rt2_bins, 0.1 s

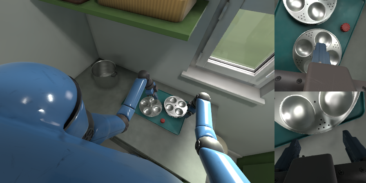R 643 -86 71, 8 5 -100, 99 -12 8, 94. L 562 171 164, 11 -46 -88, -97 -26 1, 0. Base. Camera 92 39 888, 50 31 -81, 53 -85 0

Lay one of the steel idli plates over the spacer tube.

0 128 128 128 128 128 128 0 132 122 119 138 131 135 146 128 128 128
